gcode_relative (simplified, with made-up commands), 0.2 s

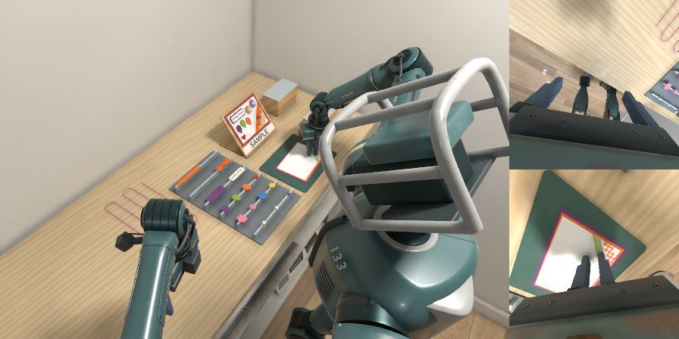R 234 -585 16, 0 0 -100, -87 -49 0, 16. L 402 111 229, 0 0 -100, 0 -100 0, 110. Base. Camera 173 420 920, 18 -68 -71, -96 -29 2

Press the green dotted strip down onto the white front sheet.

T1 G91 G1 X-1.0 Y0.7 Z-5.4 A0.3 B-0.2 C0.0 S16.0
